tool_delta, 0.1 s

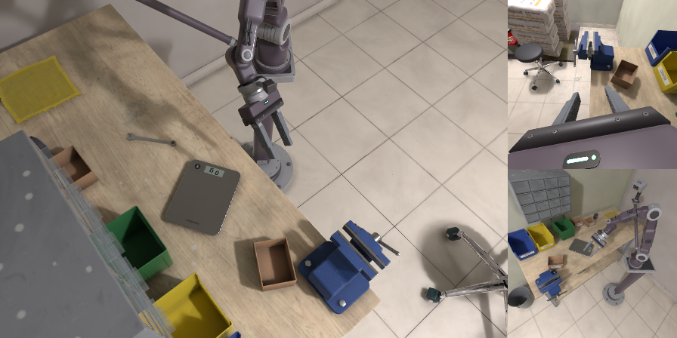R 81 877 550, 42 71 -56, -64 -20 -74, 56. Camera 1092, 1 87 48, 100 -2 0

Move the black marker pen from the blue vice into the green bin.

R522502553498509508494
